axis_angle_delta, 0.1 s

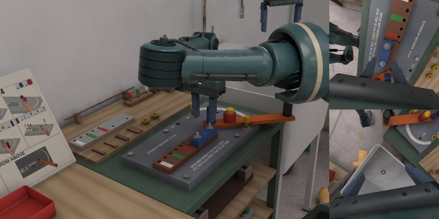R 481 2 264, 0 0 -100, 0 100 0, 110. L 254 357 94, 1 0 -100, 79 61 0, 41. Base. Camera -681 700 581, 88 -21 -42, -26 -97 -5

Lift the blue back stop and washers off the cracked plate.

right position: 0.0 0.0 0.0
left position: 0.0 0.0 -0.7; rotation: -0.29 0.29 -0.91 0.1
base: 0.0 0.0 0.0
